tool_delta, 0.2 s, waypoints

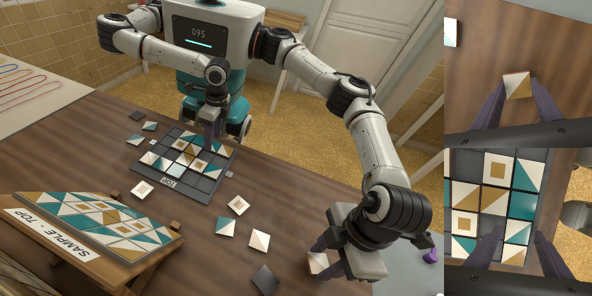R 11 512 536, 0 100 0, 40 0 91, 62. L 279 514 148, 0 100 0, -5 0 -100, 47. Base. Camera 555, 6 71 70, 100 -9 0

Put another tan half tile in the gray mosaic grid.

R518499489500500502500 L470480483500500482490 B499500500
